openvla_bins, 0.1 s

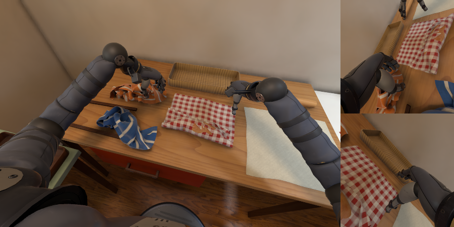R 260 -54 629, 0 51 86, -3 -86 51, 96, tips 15 -10 123, 21 102 126, 4 104 125, -12 105 122, -28 103 103. L -68 -88 624, 0 62 79, -85 42 -33, 49, tips 15 -15 124, 21 -79 125, 4 -79 126, -13 -79 122, -27 -81 110. Base. Head 15 52. Camera 1409, 0 -62 -79

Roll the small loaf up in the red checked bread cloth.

129 128 130 127 129 129 242 128 129 128 128 128 128 128 125 128 128 127 128 128 128 128 135 126 132 128 125 124 125 128 128 128 128 128 128 128 129 128 128 128 128 128 128 128 128 128 128 128 128
